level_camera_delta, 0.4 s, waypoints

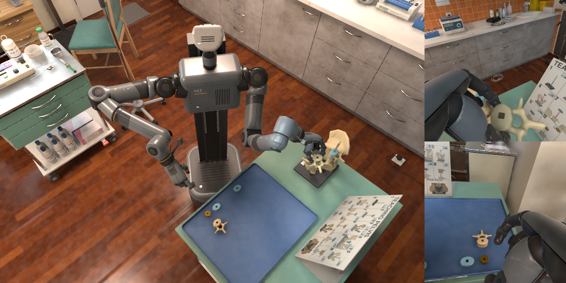R -136 1164 605, 43 89 17, 26 6 -96, 28, tips 17 16 108, 27 77 109, 6 43 74, -13 40 67. L 392 1040 634, 27 87 -42, -84 0 -54, 20, tips 17 -21 123, 26 -70 125, 6 -45 63, -14 -43 56. Base. Camera 1389, -3 82 57, 100 3 0

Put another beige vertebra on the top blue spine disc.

R500500500500500500501t500500500i500500500m500500500r500500500 L593514578499447506485t503488498i499512497r500500500 B500500500
